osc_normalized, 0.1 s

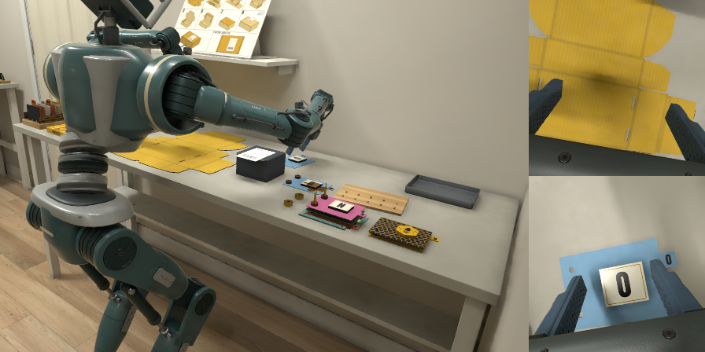R 608 -201 843, 3 42 -91, 100 -8 0, 69. L 400 139 1006, 38 1 -92, 3 -100 0, 110. Base. Camera -566 -916 1251, 76 55 -35, 60 -80 5

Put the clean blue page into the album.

[0.006, -0.018, -0.037, -0.006, 0.002, -0.013, -0.25, 0.000, 0.000, 0.000, 0.000, 0.000, 0.000, -1.00, 0.000, 0.000, 0.000]
